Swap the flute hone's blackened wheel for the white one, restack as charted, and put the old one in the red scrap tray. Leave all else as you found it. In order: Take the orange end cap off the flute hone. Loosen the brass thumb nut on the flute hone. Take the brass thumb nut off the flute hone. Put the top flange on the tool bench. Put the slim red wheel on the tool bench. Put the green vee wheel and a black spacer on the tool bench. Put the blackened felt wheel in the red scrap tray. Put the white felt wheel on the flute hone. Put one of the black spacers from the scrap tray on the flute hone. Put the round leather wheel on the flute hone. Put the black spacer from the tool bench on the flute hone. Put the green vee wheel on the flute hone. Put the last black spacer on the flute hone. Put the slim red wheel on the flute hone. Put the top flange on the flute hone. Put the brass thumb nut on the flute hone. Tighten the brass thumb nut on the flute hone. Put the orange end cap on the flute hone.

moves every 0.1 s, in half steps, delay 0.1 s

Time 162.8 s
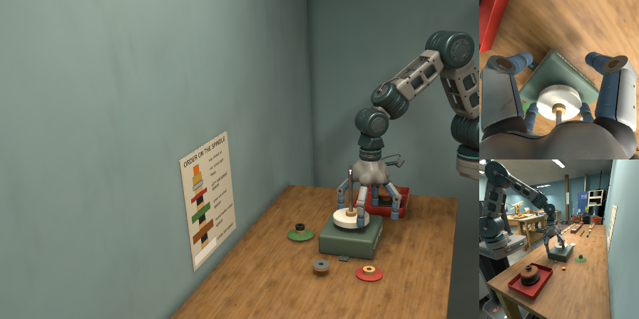C519 R578665585496600499453497412132t500426658i573500658m500578657r421500657e636557601

Rm500504501r496500501
Rm500503501r498500501
Rm500503501r498500501
Rm500504501r497500501
R500500500m500505500r496500500
Rm500507499r494500499
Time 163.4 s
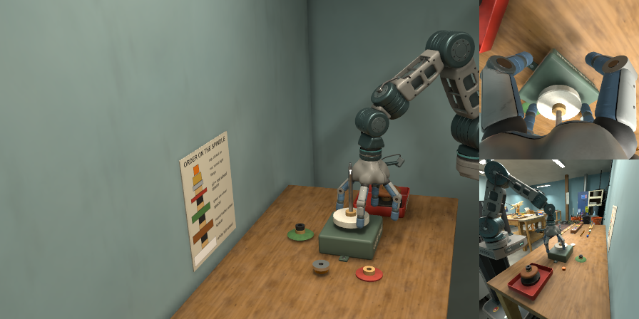C519 R578665585496600499453497412137t500426658i573500658m500583658r417500658e637557601

Rm500508498r492500498
Rm500508498
Rm500507498r494500499
Rm500506499r495500499
Rm500505499r495500499
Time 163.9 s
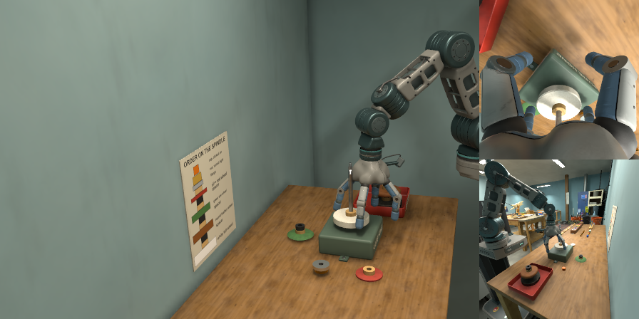C519 R578665585496600499453497412148t500426658i573500658m500593656r408500656e637557601

R500498500m500505498r494500498
R500486500m500505498r494500498
R500470500
R500444500
R500422500
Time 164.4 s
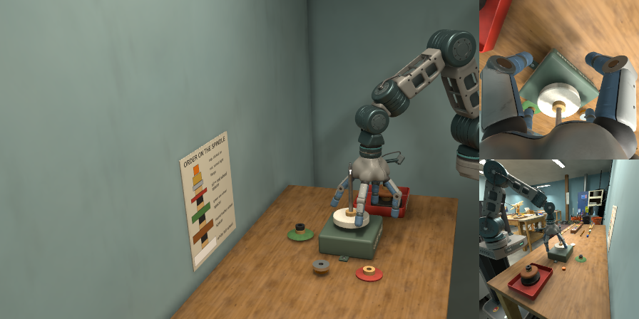C519 R578662585496600499453497412155t500426658i573500658m500601654r399500654e638556602

R500406500
R500398500
R500394500
R500394500
R500402498
